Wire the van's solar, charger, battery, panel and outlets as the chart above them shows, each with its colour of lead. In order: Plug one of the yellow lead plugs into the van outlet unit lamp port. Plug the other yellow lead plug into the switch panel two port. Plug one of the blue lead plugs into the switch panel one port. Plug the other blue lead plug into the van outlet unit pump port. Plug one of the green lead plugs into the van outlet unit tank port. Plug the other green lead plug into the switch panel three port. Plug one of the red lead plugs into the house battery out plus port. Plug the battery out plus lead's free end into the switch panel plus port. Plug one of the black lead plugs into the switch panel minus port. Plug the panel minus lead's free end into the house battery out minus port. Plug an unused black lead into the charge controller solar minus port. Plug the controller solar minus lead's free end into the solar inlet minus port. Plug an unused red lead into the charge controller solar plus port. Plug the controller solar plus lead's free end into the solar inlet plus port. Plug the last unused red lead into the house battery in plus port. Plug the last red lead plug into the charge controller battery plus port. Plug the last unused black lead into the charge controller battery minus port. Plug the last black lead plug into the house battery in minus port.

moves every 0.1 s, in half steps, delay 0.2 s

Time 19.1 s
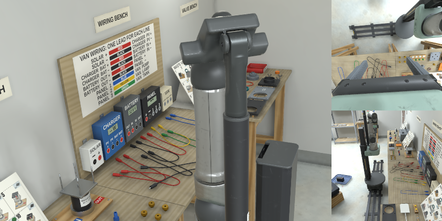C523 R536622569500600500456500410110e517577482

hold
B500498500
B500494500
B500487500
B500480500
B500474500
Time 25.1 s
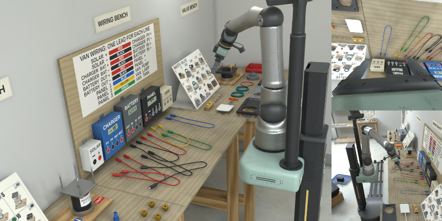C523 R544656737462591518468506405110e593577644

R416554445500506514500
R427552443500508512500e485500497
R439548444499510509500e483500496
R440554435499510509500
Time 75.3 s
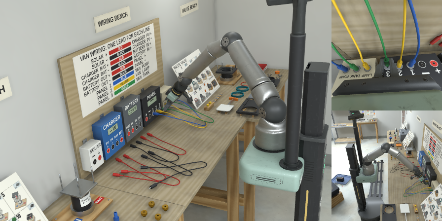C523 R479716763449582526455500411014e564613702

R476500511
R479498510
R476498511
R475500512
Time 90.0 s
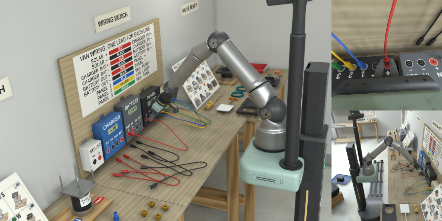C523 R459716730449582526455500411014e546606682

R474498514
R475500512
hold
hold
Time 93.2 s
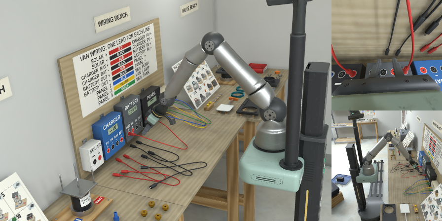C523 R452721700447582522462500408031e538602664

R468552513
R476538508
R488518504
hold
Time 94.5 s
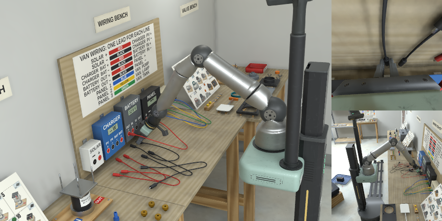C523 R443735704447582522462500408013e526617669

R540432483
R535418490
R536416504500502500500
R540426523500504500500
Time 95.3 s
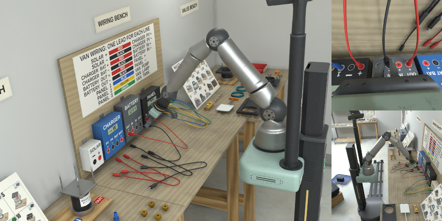C523 R457712706447581524460500408013e545598666

R534504594500506500500
R528508590
R507518569500504500500
R494528546
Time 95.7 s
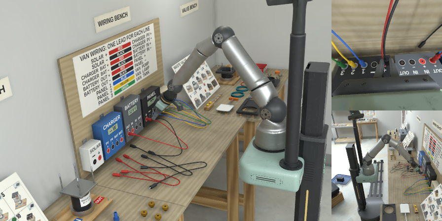C523 R465712726448582525456500410013e552601680

R490520520
R497506508
hold
hold
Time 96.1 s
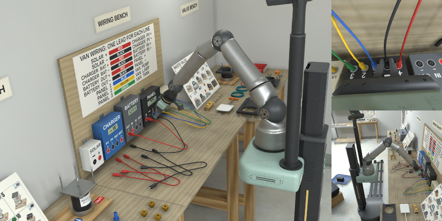C523 R465716737449582526455500411013e552606688

R490498505
R481498511
R478500512
R479498510
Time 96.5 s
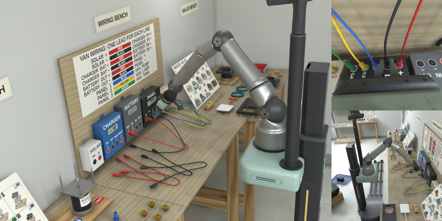C523 R464716738448582526455500411013e551607688

R477496514
R474496514
R477496514
hold
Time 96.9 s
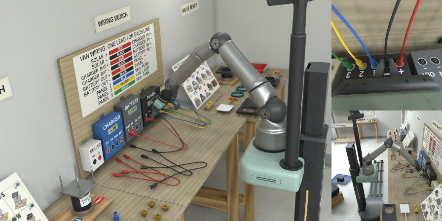C523 R461716739450583525455500411014e549609688

hold
R492498505
R502498501
R503498499
hold
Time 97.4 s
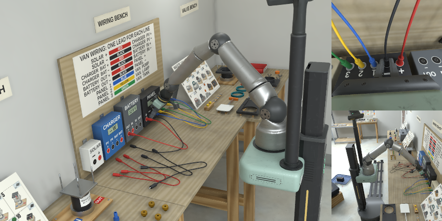C523 R460716740450583525455500411014e549609688

R503498499
hold
R503498499500500500517
hold
hold
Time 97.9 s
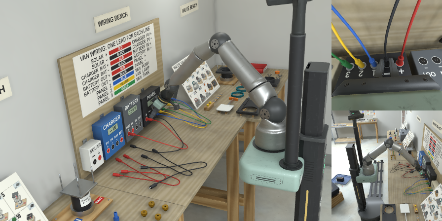C523 R460716740449582526455500411014e549609688

hold
R502498497
R515482488502498501500
R522464474501496503476
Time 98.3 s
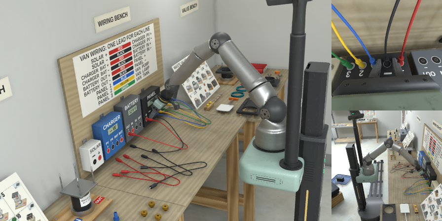C523 R461716740449582526455500411031e549609688

R512466446501492506500
R492482421503488507500
R479492408502486508500
R475496407502484508500
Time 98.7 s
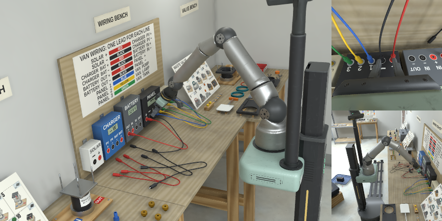C523 R463710731445580525459500409031e554603685

R473500406503484509500
R471502405503484509500
R471502405503484509500
R472500410502486508500
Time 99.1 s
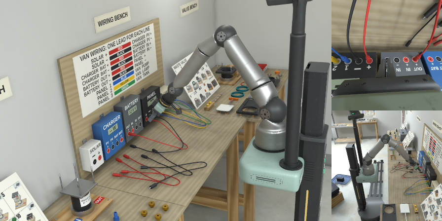C523 R458709710437575520470500405003e554599679

R477502425503488507500
R483506446501490506500e489506495
R490506472e496506507
hold
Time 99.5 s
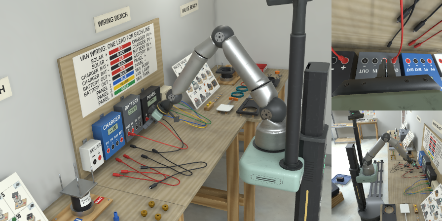C523 R452710692431571515479501402003e550598673

hold
hold
R485524505
R470550506
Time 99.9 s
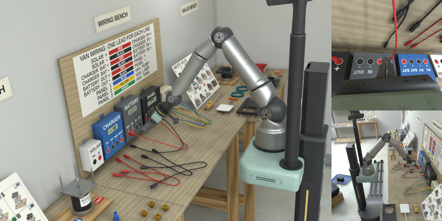C523 R452710690431571514481500402003e549599674

R456570509
R453572510502498501500
R458566509
R470550506500500500537
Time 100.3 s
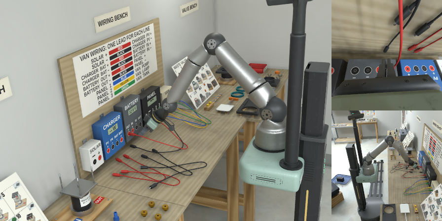C523 R444722692431571513481500402003e541606677

R484526502
R494508501
hold
R499502497
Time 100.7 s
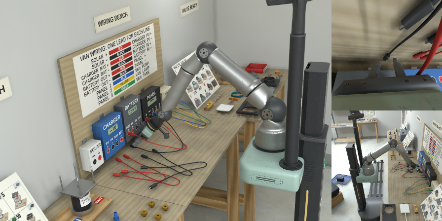C523 R439731693431571513481500402040e533616680

R494510498
R488516500
R486520500
R487518501
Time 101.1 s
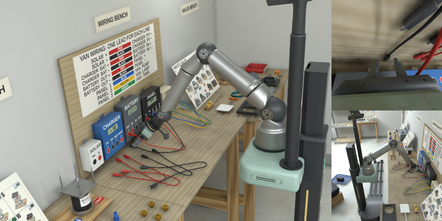C523 R437733693430571513481500402040e532619680

R493512500
hold
hold
R500500500500500500460
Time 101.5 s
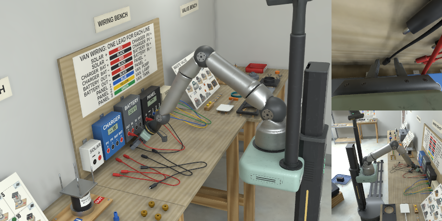C523 R436735693430571513482500402040e530621681

hold
hold
hold
hold
hold
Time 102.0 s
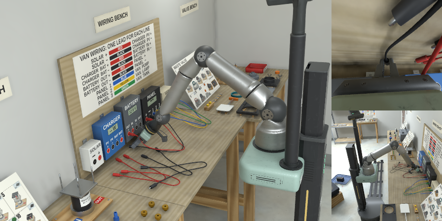C523 R436735694430571513482500402013e530621681

R525484488
R549464477500502500500
R552432479
R547414490500506500500
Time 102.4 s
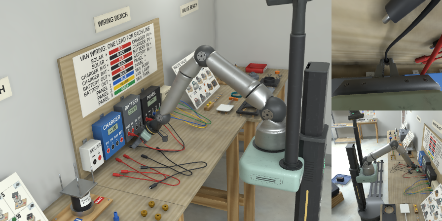C523 R438734692430571513482500402013e532619680

R547410516500512500500
R547426545500518500500
R541460579501526498500
R535490597500530500500
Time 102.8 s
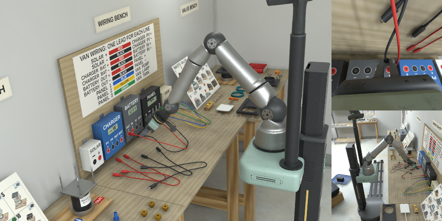C523 R449717691431570517476500403013e543603673

R512516584500524500500
R495528563500518500500
R489522531
hold
